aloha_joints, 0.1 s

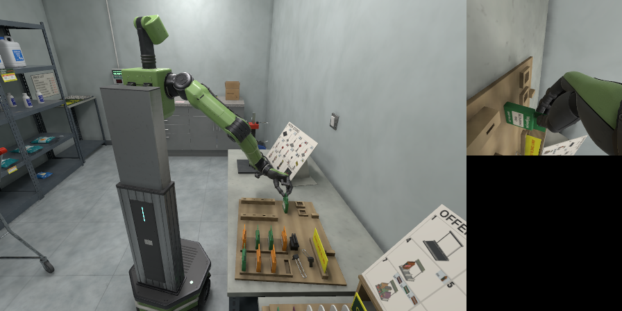R joints -44 57 79 -84 69, 14 -683 936, -82 -34 -46, 37 -93 3, 0, tips 15 39 124, 23 54 125, 7 54 125, -10 43 56. Torso joints 870. Base. Camera -981 -671 1579, 88 22 -42, 25 -97 1
[-0.760, 0.987, 1.381, -1.458, 1.199, 0.00, 0.015, 0.039, 0.124, 0.023, 0.054, 0.125, 0.007, 0.054, 0.125, -0.010, 0.043, 0.056, 0.870, 0.000, 0.000, 0.000]

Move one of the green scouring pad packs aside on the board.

[-0.760, 0.986, 1.381, -1.458, 1.199, 0.05, 0.015, 0.036, 0.124, 0.023, 0.057, 0.125, 0.007, 0.057, 0.125, -0.010, 0.043, 0.056, 0.870, 0.000, 0.000, 0.000]
